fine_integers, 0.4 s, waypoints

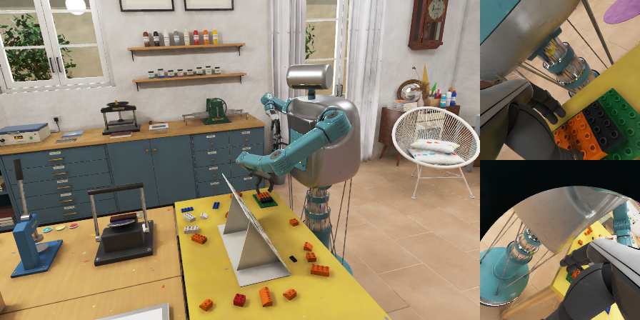R 102 -399 290, 1 0 -100, 0 100 0, 96, tips 15 -12 123, 21 106 124, 4 106 125. L 310 -36 52, 0 0 -100, 100 9 0, 51, tips 15 -14 124, 21 -80 125, 4 -80 125. Base. Camera 795 1385 756, -23 -92 -33, -96 26 -5
10223,-39914,29029,-10,31355,22,9600,1508,-1200,12308,2116,10566,12424,408,10621,12531,31013,-3598,5232,-21185,-23187,36,5083,1484,-1410,12402,2132,-7985,12541,367,-8001,12481,0,0,0

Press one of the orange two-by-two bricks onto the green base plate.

10229,-39839,29046,-10,31357,-1,9600,1501,-1190,12311,2123,10560,12426,403,10617,12532,29540,5204,5193,-14823,-27621,61,4078,1532,-2293,12392,2132,-7429,12492,367,-7849,12480,0,-1,1
